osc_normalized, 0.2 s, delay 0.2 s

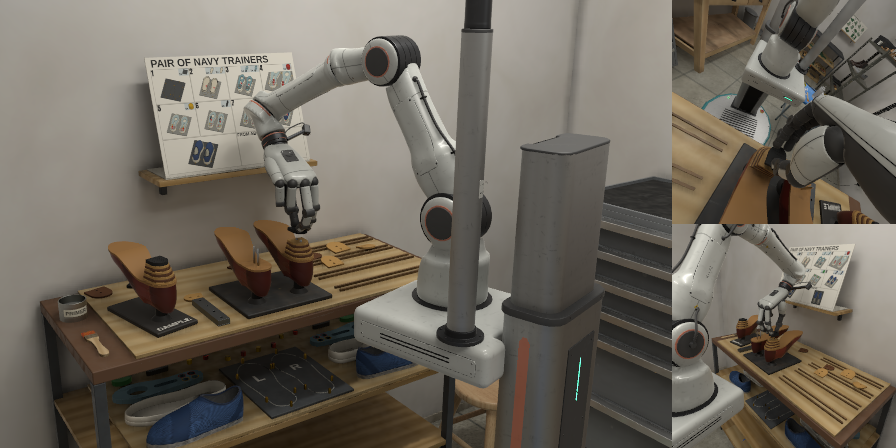R 490 26 204, 0 0 -100, -96 26 0, 20, tips 21 43 176, 34 82 178, 9 88 177, -14 60 80, -31 59 72. Base. Camera -719 1252 717, 64 -72 -29, -75 -67 0

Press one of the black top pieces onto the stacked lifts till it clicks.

[0.002, -0.008, -0.039, -0.001, 0.003, 0.014, 0.92, 0.000, 0.000, 0.000, 0.000, 0.000, 0.000, 0.000, 0.000, 0.000, 0.000, 0.000, 0.000, 0.000, 0.000, 0.000, 0.000, 0.000, 0.000]
